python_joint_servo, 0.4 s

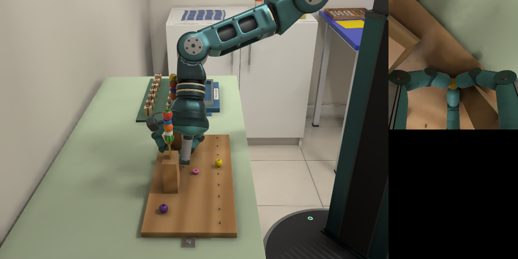R joints 20 28 46 36 -64 76, 549 -134 20, 15 -21 -97, -42 -90 12, 10, tips 0 -13 136, 11 6 136, -12 7 136. Torso joints 811. Base. Camera 927 484 504, -50 -71 -49, -81 58 -3
arm.servo_j([0.357, 0.480, 0.805, 0.630, -1.117, 1.319])
arm.gripper.move(0.010)
arm.move_thumb(0.000, -0.013, 0.136)
arm.move_index(0.011, 0.006, 0.136)
arm.move_middle(-0.012, 0.007, 0.136)
torso.move(0.811)
base.move(0.000, 0.000, 0.000)

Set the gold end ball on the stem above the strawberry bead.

arm.servo_j([0.338, 0.372, 1.222, 0.567, -1.361, 1.519])
arm.gripper.move(0.000)
arm.move_thumb(0.000, -0.011, 0.134)
arm.move_index(0.006, 0.004, 0.132)
arm.move_middle(-0.006, 0.004, 0.132)
